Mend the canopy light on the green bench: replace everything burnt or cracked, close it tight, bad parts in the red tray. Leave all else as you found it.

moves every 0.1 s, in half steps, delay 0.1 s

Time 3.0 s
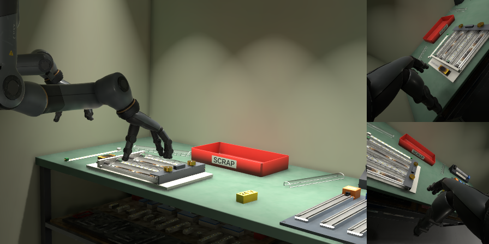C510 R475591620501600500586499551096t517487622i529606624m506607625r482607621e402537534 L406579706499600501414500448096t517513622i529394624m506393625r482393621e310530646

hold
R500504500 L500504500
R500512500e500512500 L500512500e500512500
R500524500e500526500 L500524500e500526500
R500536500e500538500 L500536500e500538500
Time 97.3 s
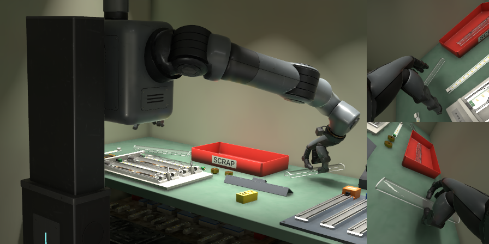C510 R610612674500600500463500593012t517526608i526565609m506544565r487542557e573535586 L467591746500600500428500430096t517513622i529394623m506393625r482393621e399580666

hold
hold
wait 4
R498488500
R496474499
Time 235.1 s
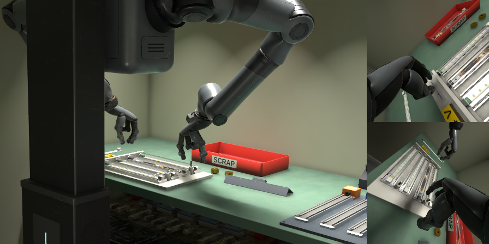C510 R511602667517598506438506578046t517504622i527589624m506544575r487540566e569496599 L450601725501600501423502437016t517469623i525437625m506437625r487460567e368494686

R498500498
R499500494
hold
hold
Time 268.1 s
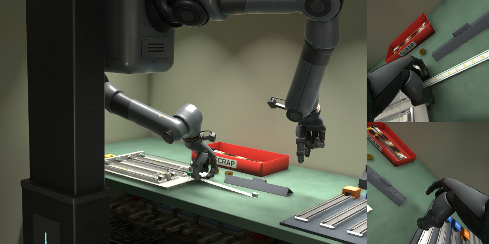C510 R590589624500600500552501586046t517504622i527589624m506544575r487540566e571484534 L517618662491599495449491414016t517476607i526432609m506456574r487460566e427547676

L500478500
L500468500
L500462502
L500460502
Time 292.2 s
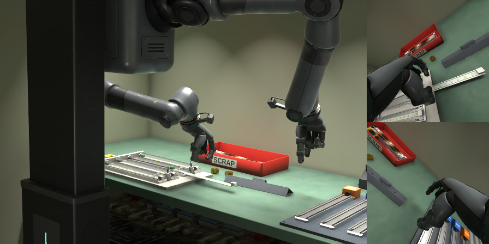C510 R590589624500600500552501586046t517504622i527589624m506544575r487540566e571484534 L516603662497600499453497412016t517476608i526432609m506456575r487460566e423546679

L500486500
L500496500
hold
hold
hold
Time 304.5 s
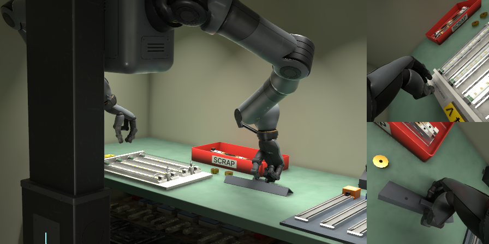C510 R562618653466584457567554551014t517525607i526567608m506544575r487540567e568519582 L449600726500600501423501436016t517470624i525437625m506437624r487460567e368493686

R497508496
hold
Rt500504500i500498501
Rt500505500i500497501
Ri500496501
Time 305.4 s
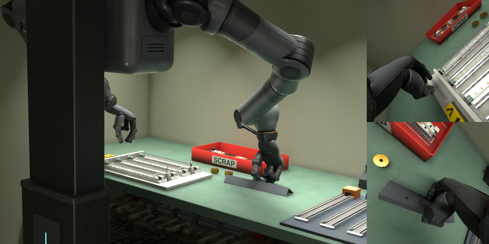C510 R562618653466583457567554551005t518530608i525560609m506544575r487540567e568519582 L449600726500600501423501436016t517470624i525437625m506437624r487460567e368493686

Rt500498500i500499500
Rt500503498i500497498m500500499r500500499
Rt501508497i500494496m500500497r500500497
Rt501511495i499491495
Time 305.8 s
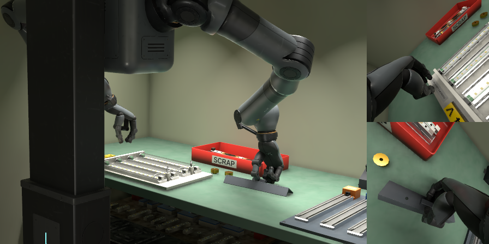C510 R562619653466583456567554551004t517530607i525557608m506544575r487540567e568519582 L449600726500600501423501436016t517470624i525437625m506437624r487460567e368493686

R500494500m500500497r500500497
R500490500t502511496i499490495m500500497r500500497
R502484500i499489494m500500497r500500497e506488499
R502480500t502511496m500500497r500500497e508484499
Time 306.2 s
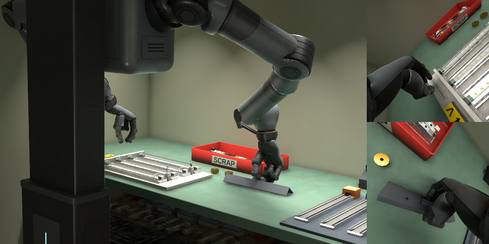C510 R562618653466583456566555551002t517532607i525557609m506544571r487541563e568519582 L449600726500600501423501436016t517470624i525437625m506437624r487460567e368493686

R500472500m500500497r500500497
R498470500
R500472500m500500497r500501497
R502480500
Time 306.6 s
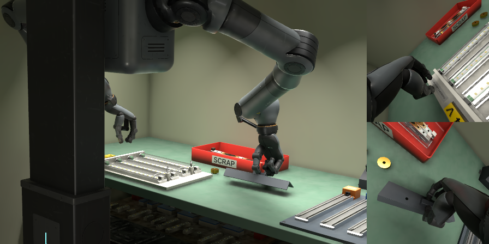C510 R562612653466583456567554551001t517532607i525557609m506544567r487541559e570516580 L449600726500600501423501436016t517470624i525437625m506437624r487460567e368493686

Rm500500497
Rm500501498r500501499
R500500500
hold
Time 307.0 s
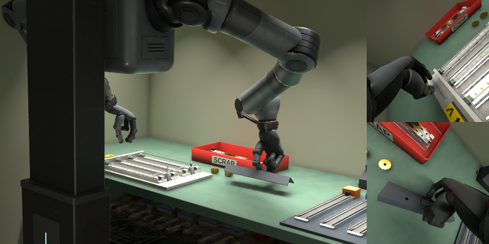C510 R562610653466583456566555551002t517532607i525557609m506545564r487542557e571514580 L449600726500600501423501436016t517470624i525437625m506437624r487460567e368493686

hold
R500486500
R500468500
R498444502502498500500
R490430503502494500500
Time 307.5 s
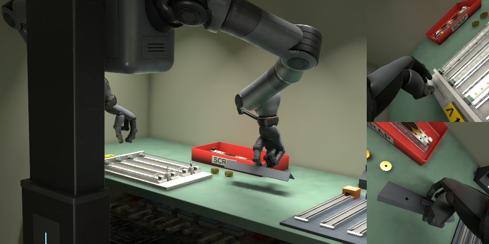C510 R562605653466583456566554551002t517532607i525557609m506545564r486542557e572513579 L449600726500600501423501436016t517470624i525437625m506437624r487460567e368493686

R473432505508484501500e514466482
R450446510514470502500e512470485
R426468515522454503500
R409486521528442502500
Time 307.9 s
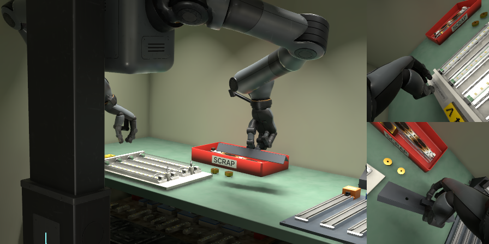C510 R554593655473587458556550566002t517532607i525557609m506545564r486542557e574506575 L449600726500600501423501436016t517470624i525437625m506437624r487460567e368493686

R398496521532436502500
R396498521532434502500
R397498519532436502500
R397498519534436504500e493516507
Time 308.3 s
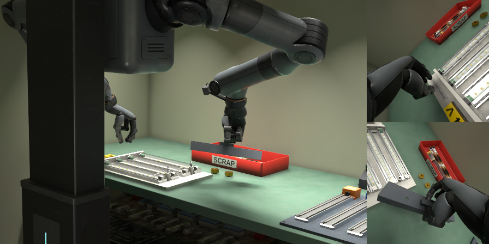C510 R534592660490595470517531593002t517532607i525557609m506545564r486542557e574509574 L449600726500600501423501436016t517470624i525437625m506437624r487460567e368493686

R398498521534434504500e493516511
R398500521532434502500e490520519
R399504519532436502500
R405508518532438502500
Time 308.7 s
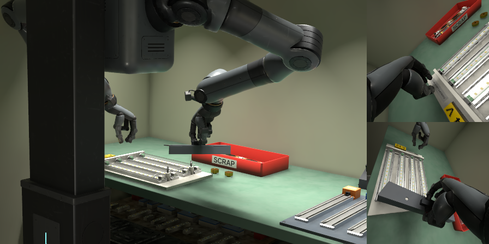C510 R512592665499600491469508595002t517532607i525557609m506545564r486542557e572513577 L449600726500600501423501436016t517470624i525437625m506437624r487460567e368493686

R432532511522456503500
R465556506512476502500
R488556502506490503500
R498540500
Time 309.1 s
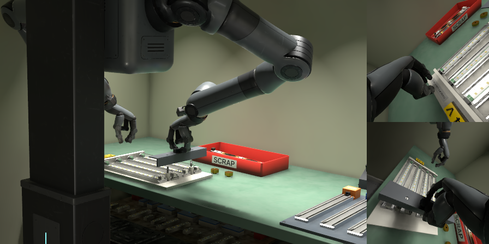C510 R499600667498600504443496582002t516532607i525557609m506545564r486542557e568520582 L449600726500600501423501436016t517470624i525437625m506437624r487460567e368493686

R502520500
R500506500
hold
hold
hold
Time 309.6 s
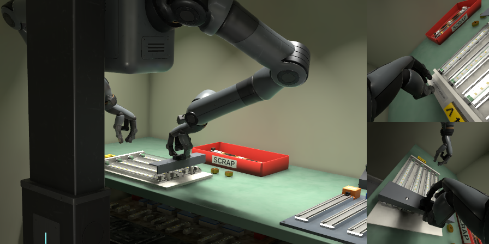C510 R499604668497600505443495582002t516532607i525557609m506545564r486542557e566523581 L449600726500600501423501436016t517470624i525437625m506437624r487460567e368493686

R502506498502498500500
R502512498502496502500
R500514498500496502500
R500512500
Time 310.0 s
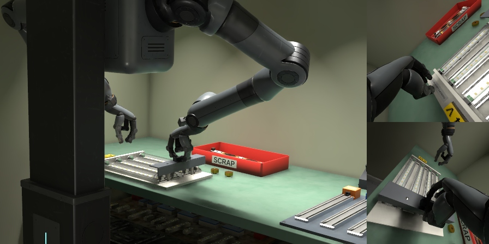C510 R499606667496600505442493581002t516532607i525557609m506545564r486542557e566523581 L449600726500600501423501436016t517470624i525437625m506437624r487460567e368493686

R500512498500498500500
R500510498
hold
R500502500t503511496i499488493
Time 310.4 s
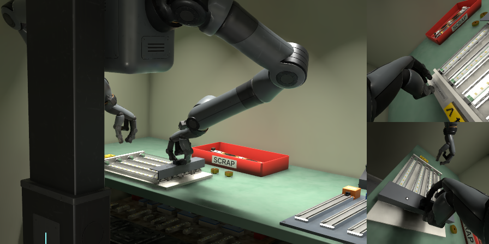C510 R499608667496600505441493580002t516532607i525557609m506545564r486542557e565524582 L449600726500600501423501436016t517470624i525437625m506437624r487460567e368493686

hold
hold
R500506500
R500514498
R500518498
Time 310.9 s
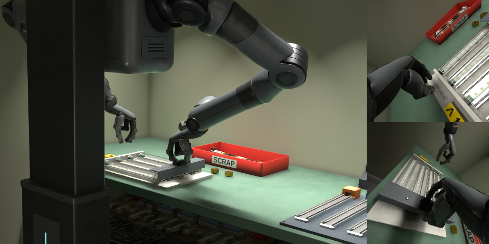C510 R499609668496600505441493580002t517532608i525556609m506545564r486542557e565525582 L449600726500600501423501436016t517470624i525437625m506437624r487460567e368493686

R500516500
R500510500
hold
hold
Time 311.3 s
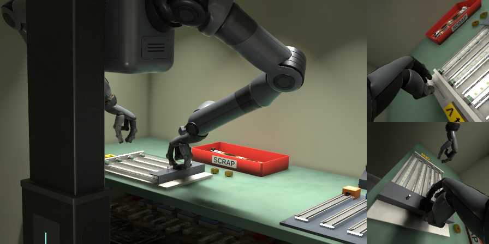C510 R499612667496600505441493580002t517532608i525556609m506545564r486542557e564526582 L449600726500600501423501436016t517470624i525437625m506437624r487460567e368493686

R500502500t503508496i499491494
Rt501503499i500497498
Rt500499500i500501500
Rt500499500
Rt500498500i500502500
Rt500497500i500502500
Rt500494501i501508500m500500502r500499502
Rt500490502i501510500m500499505r500499505
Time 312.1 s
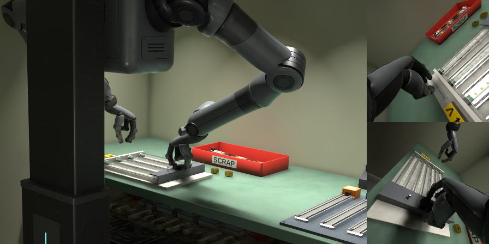C510 R499612667496600505441494580005t516530607i525559609m506545564r486542557e564527582 L449600726500600501423501436016t517470624i525437625m506437624r487460567e368493686

Rt501490502m500500506r500498506
Rt501492500m500500506r500499506
R500500498i500501500m500500506r500499505
R500492498t501498499
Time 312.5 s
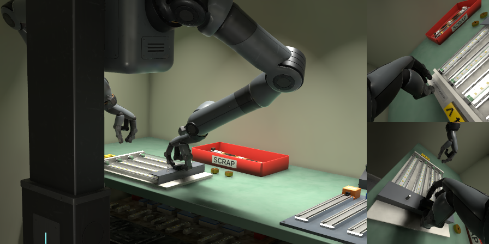C510 R499612667496600505441494580019t517520608i526568609m506544570r487540563e564526582 L449600726500600501423501436016t517470624i525437625m506437624r487460567e368493686

R500478500t500504500r500500502
R500458502t500506500m500500501
R502448500m500500501
R502454500
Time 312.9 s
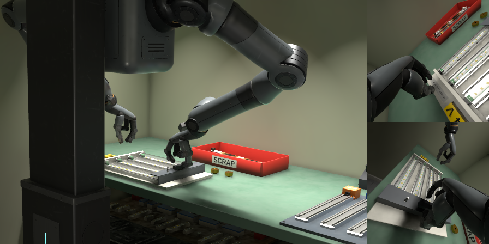C510 R499607667496600505441493580018t518521608i526568609m506544574r487540566e565524582 L449600726500600501423501436016t517470624i525437625m506437624r487460567e368493686

R500470500
R500484500
hold
R500500500
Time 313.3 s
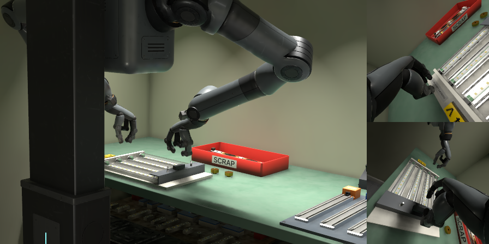C510 R499600667496600505441493580016t518524608i526568609m506544575r487540566e568520582 L449600726500600501423501436016t517470624i525437625m506437624r487460567e368493686

hold
hold
Rt500498503i500504505m500500504
Rt499489512i501515514m500505522
Rt499474515i502529515m500524541
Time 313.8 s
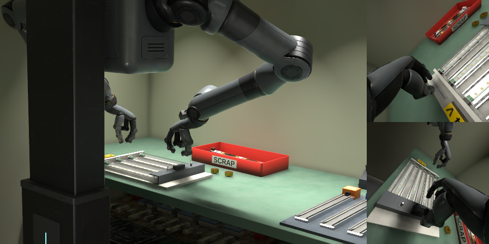C510 R499600667496600505441493580018t517523609i526571612m506544577r487540566e568520582 L449600726500600501423501436016t517470624i525437625m506437624r487460567e368493686

Rt500468510i502529508m500555543
Ri502521500m500556527
Ri501510498m500537507
Rt500494499m500517500
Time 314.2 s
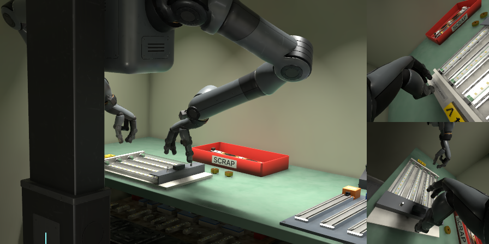C510 R499600667496600505441494580092t517491622i529604624m506597625r487540566e568520582 L449600726500600501423501436016t517470624i525437625m506437624r487460567e368493686

hold
hold
hold
R504490502t500507502i499495502m500498500e505488505
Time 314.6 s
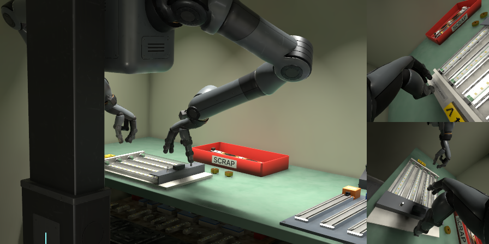C510 R499600667496600505441493580096t517487622i529606623m506607625r487540566e568520582 L449600726500600501423501436016t517470624i525437625m506437624r487460567e368493686

R513482506500502500500t500514502i499488502m500493500e509478505
R541486513498504500500t500517501i498484501m500488500
R568496523496506498500t500513500m500488500
R590502534496508498500t500511500i499491499m500488500
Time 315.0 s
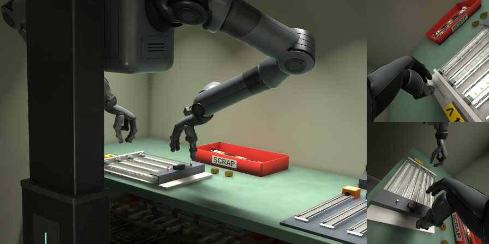C510 R505598669497600505443494582076t517502624i528592625m506598625r487540566e569516583 L449600726500600501423501436016t517470624i525437625m506437624r487460567e368493686

R604502540496508498500t500512500i499490500m500488500 L500500500
R612500541494510497500t500509500i499488500m500488500
R608500540494510497500i499495500m500488500
R592504534496508498500t500503500i500496500m500495500e496432550
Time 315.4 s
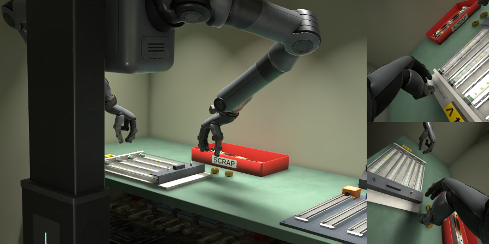C510 R527598678499600501448498586051t517514624i527580625m506583625r487540566e572504588 L449600726500600501423501436016t517470624i525437625m506437624r487460567e368493686

R575508528496506498500t500499500i500499500m500500499e487442555
R546514518498504498500t500504500i500496500m500499500e487472537
R515520506t500501500i500499500m500498500
R502516498t500504500i500498500
